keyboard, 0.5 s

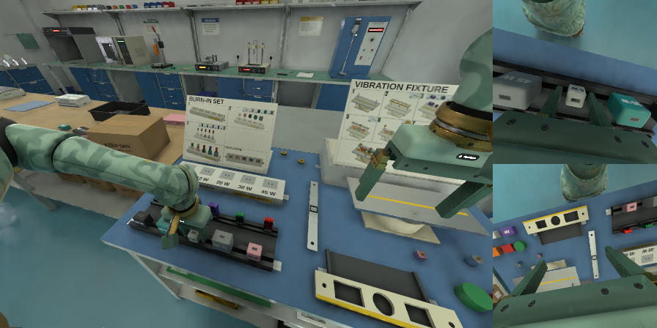R 257 218 172, 0 100 0, -96 0 28, 110. L -147 455 238, 0 100 0, -96 0 27, 46. Base. Camera 456, 0 63 77, 100 0 0

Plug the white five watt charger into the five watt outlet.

L> r1 s1 x46
